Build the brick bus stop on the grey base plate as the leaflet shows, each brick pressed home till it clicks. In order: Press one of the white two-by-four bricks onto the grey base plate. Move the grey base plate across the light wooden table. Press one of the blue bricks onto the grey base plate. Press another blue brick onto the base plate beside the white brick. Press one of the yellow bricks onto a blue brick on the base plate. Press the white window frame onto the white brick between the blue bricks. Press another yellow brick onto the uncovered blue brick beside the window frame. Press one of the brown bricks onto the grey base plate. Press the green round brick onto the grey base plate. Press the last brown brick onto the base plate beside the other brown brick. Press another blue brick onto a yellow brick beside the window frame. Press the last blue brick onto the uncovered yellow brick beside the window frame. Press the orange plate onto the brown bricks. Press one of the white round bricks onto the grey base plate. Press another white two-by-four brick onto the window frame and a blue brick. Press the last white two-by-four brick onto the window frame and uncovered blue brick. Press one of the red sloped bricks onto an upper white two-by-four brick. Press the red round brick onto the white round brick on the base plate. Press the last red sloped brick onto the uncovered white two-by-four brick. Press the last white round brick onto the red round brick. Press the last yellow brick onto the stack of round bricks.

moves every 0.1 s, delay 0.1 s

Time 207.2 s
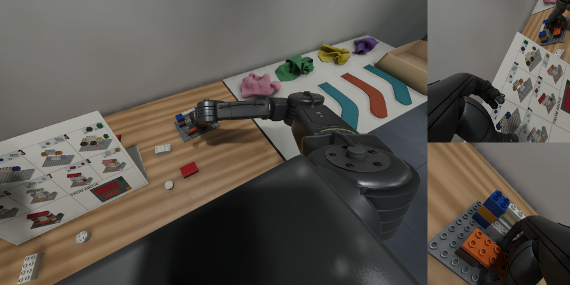C560 R478635345499600498449501586020t514516591i514561592m505537553r492535547l482535542e567583323 L377563260500600500488500401044t513489604i520433605m505432606r491466555l482467550e383553172

R505491494m500499506r500499506l501498505e502495502
R508495488m500500505l500499502e506496500
R510498484m500500504l500500501
R511500483t500500499r500500502l500500501
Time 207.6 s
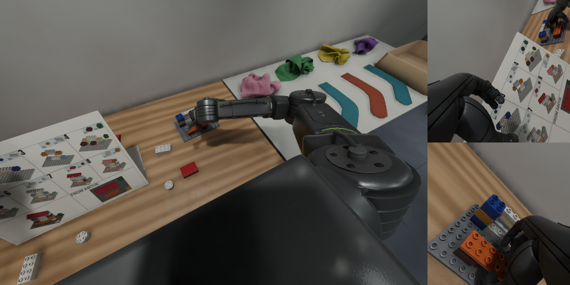C560 R479631343500600500449500586025t513513591i513565592m505536560r492534552l482533547e568582323 L377563260500600500488500401044t513489604i520433605m505432606r491466555l482467550e383553172

R508504487r500500502
R505509493
R503514497l500500501
R501516499l500500501
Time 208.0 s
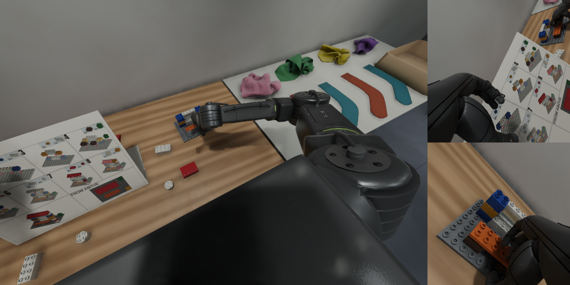C560 R482632339500600500449500586025t513513590i513565592m505536562r492534555l482533548e570582323 L377563260500600500488500401044t513489604i520433605m505432606r491466555l482467550e383553172

R501516499l501500501
R501517499l501500501
R502516499
R502512499i499501504l500500501
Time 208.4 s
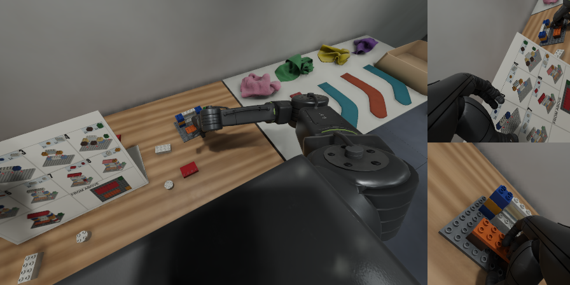C560 R482635340499600501449498586024t513513590i514564589m505536562r492534555l482533549e570584322 L377563260500600501488501401044t513489604i520433605m505432606r491466555l482467550e383553173

R502501498i499502505
R502491498i499502506
R502481498i499502506
R502474499e500486507
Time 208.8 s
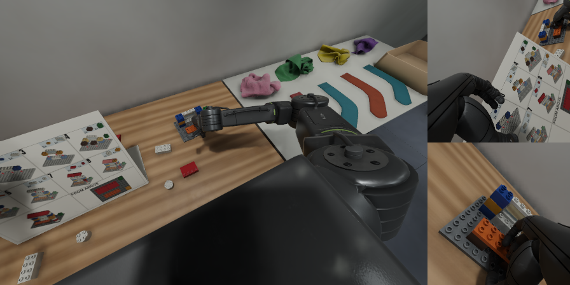C560 R482635340499600502449498586024t513513590i514564589m505536562r492534555l482533550e570584322 L377563261500600501488501401044t513489604i520433605m505432606r491466555l482467550e383553173

R501468499e500479510
R501468499i500499498e499475511 L502499498500500500500
R501476499
R501487500
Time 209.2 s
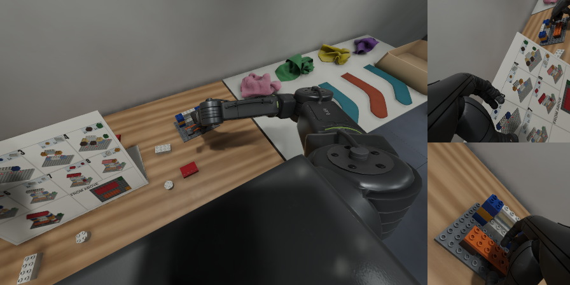C560 R482626339500600501449499586025t513513590i513566593m505536562r492534555l482533550e570579324 L377563260500600500488500401044t513489604i520433605m505432606r491466555l482467550e383553172

Ri500500499 L501499500
hold
hold
hold
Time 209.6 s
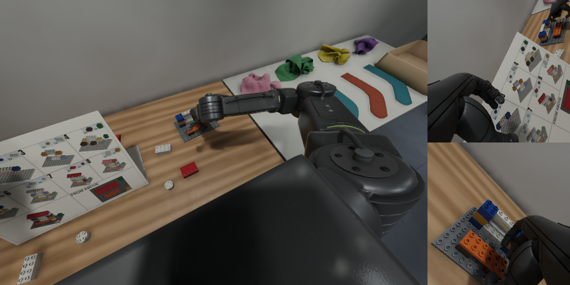C560 R482623339500600500449500586025t513513590i513565591m505536562r492534555l482533550e570576325 L377563260500600500488500401044t513489604i520433605m505432606r491466555l482467550e383553172

hold
Rt501499504i500503505m500500504
Rt503493510i501510511m499502518
Rt502485512i503518512m499519535
Rt500480509i504518507m500547537
Rt499484503i505509502m501545523
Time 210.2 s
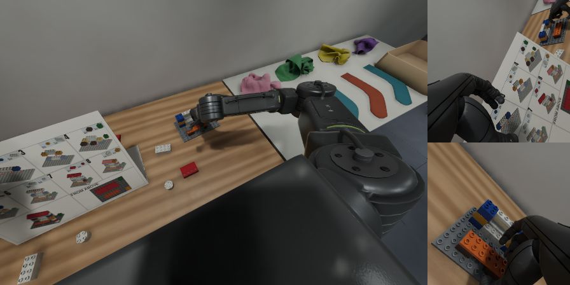C560 R482623339500600500449500586039t515506600i514577603m504539582r492534555l482533550e570576325 L377563260500600500488500401044t513489604i520433605m505432606r491466555l482467550e383553172

Rt498491500i504502501m501533507
Ri503502500m501515500
hold
hold
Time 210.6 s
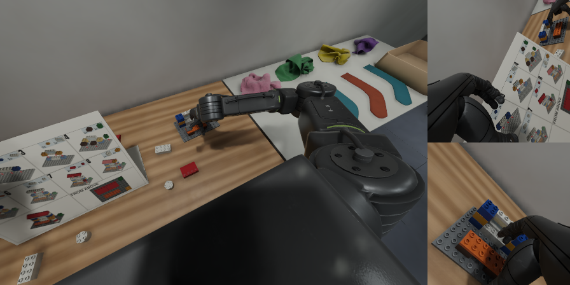C560 R482623339500600500449500586080t513490603i519588605m505587606r492534555l482533550e570576325 L377563260500600500488500401044t513489604i520433605m505432606r491466555l482467550e383553172

R498499493500496500500t500502501i500496501m500497500e499494503
R495499487500492500500t500508501i500490501m500491500e498490505
R492499478500486500500t500511501i500487501m500488500e497490505
R489499471500482500500t500511501i500489500m500488500
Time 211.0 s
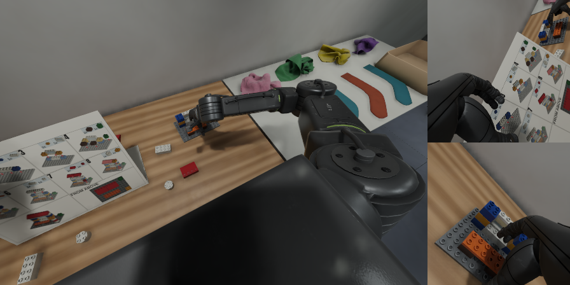C560 R481623338500600500446500584080t513492604i520583606m506585605r492534555l482533550e570575326 L377563260500600500488500401044t513489604i520433605m505432606r491466555l482467550e383553172

R487499465500479500500i500490500m500488500
R485499461499477500500t500504499i500496500m500495500
R484500460499476500500t500504499i500497500m500495500
R484500459499475501500t500507499i500497500m500497500
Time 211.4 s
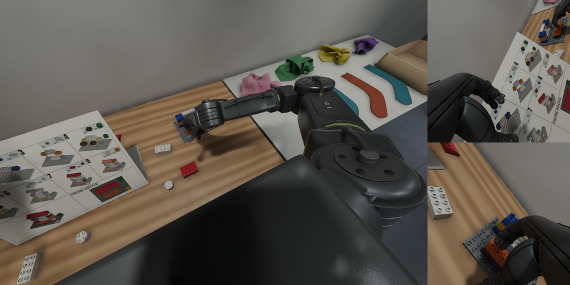C560 R477623328501600500430500571054t513504605i520570606m506571605r492534555l482533550e568574327 L377562260500600500488500401044t513489604i520433605m505432606r491466555l482467550e383553173

R484500459500475501500t500501500i500499500
R484499459500475501500t500508500i500494499m500493499r500500499l500500499
R484499459500475500500t500502500i500499500m500499500r500500501l501500500
R484499459500475500500t500505499i500498499m500498499r500499500l501500500
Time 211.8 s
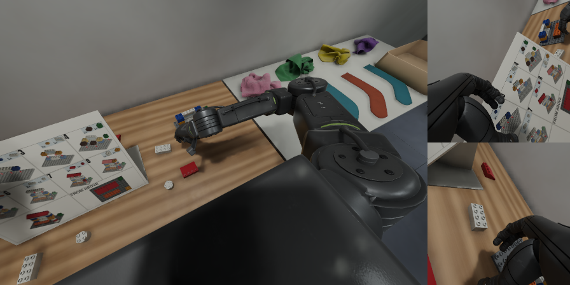C560 R472623315500600500413500549046t513508605i520568606m506567605r492534555l482533550e564575327 L377563260500600500488500401044t513489604i520433605m505432606r491466555l482467550e383553173

R484499459499475500500t500500499i500502500m500503500r500500501l500500501
R485499459499475500500i500501500
R485499460500475500500
R485499460500475500500
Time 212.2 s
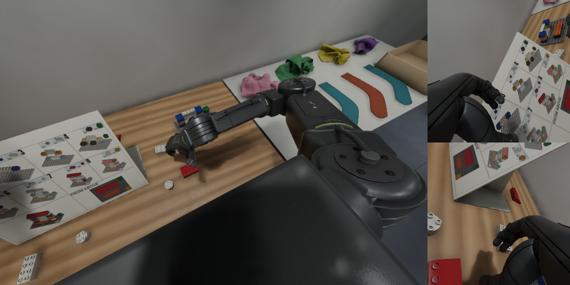C560 R467623304500600500404500527042t513512604i520567605m506567605r492534556l482533550e558576329 L377563260500600500488500401044t513489604i520433605m505432606r491466555l482467550e383553173

R484500459500475500500
R484501459499475501500
R485503462499476501500
R487506466499478501500
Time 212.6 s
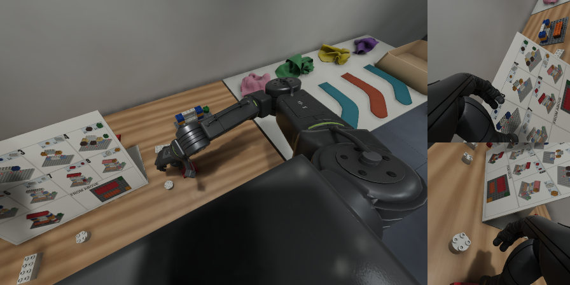C560 R461623290501600501400501497044t513511604i520567605m506568605r492534556l482533550e549577330 L377563260500600500488500401044t513489604i520433605m505432606r491466555l482467550e383553173

R491511474500483500500
R494514482500489500500
R498512490500494500500
hold
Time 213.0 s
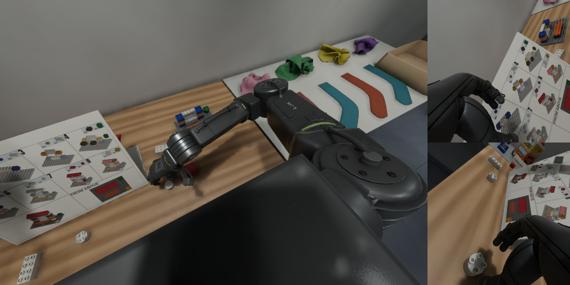C560 R458625281500600500403500478044t513511604i520567605m506568605r492534556l482533550e542578329 L377563260500600500488500401044t513489604i520433605m505432606r491466555l482467550e383553173

hold
hold
hold
R501509499
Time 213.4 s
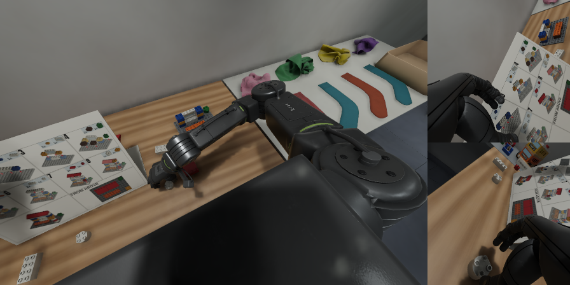C560 R457628279500600500403500474044t513511604i520567605m506568605r492534556l482533550e541579329 L377563260500600500488500401044t513489604i520433605m505432606r491466555l482467550e383553173

R501518499
R501524499
R502524500
R501517500
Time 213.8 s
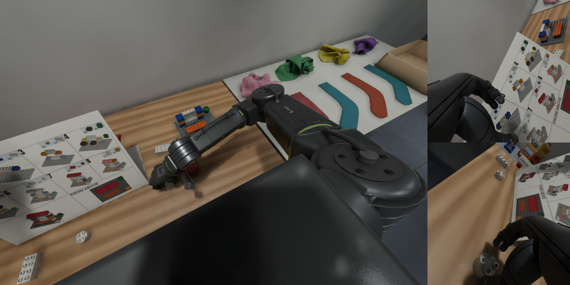C560 R457633279500600500403500474044t513511604i520567605m506568605r492534556l482533550e541581328 L377563260500600500488500401044t513489604i520433605m505432606r491466555l482467550e383553173

R502510500
hold
hold
hold
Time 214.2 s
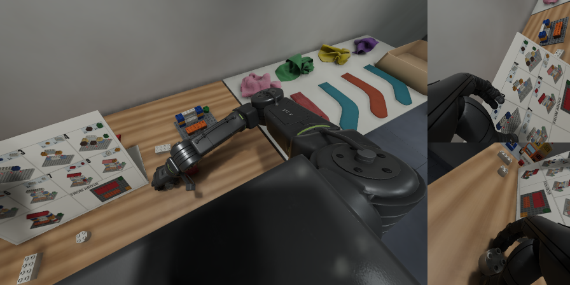C560 R457637279500600500403500474044t513511604i520567605m506568605r492534556l482533550e542584327 L377563260500600500488500401044t513489604i520433605m505432606r491466555l482467550e383553173

hold
Rt500506500i500494500m500495500
Rt500511500i500489500m500489500
Rt500512500i500488500m500488500
Rt500509500i500494500m500493500
Rt500501500i500498500m500499500
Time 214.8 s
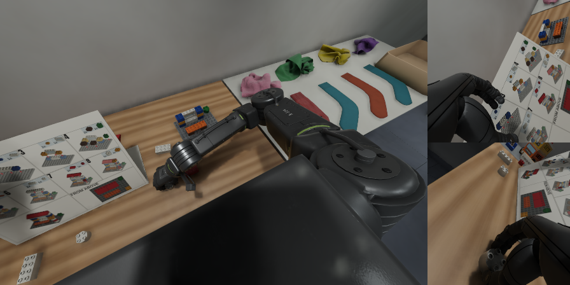C560 R457637279500600500403500474029t513518604i520560605m506561605r492534556l482533550e542584327 L377563260500600500488500401044t513489604i520433605m505432606r491466555l482467550e383553173

Rt500509497i499495498m499496498r500500498l500500498
Rt501517495i499491497m499492497
Rt502520494i499491497m500491496r500500497l501500498
R501494500t502521494i499490497m500490496l501500498
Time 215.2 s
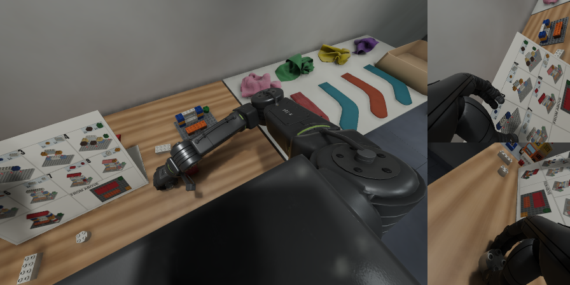C560 R457637279500600500403500474025t513519604i520557605m505558605r492534554l482533549e542584327 L377563260500600500488500401044t513489604i520433605m505432606r491466555l482467550e383553173

R502484502r500500498
R507475510500503500500r500500498l500500498
R515471524500508500500m500490497r500500498l500500498
R524474539500513500500e539476508
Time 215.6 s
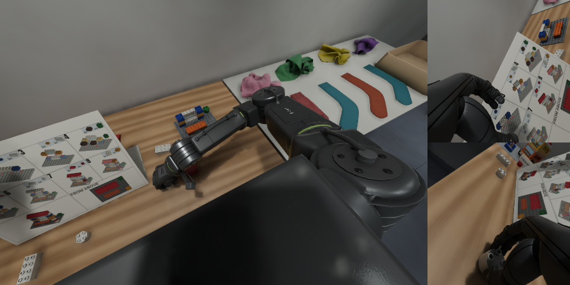C560 R458634280500600500403500474025t513520604i521556605m505558605r492534552l483533547e543582328 L377563260500600500488500401044t513489604i520433605m505432606r491466555l482467550e383553173

R532481551500516500500r500500498l500501498e552475505
R536487557500517500500
R538492560500517500500
R538494561500517500500r500501498l500501499
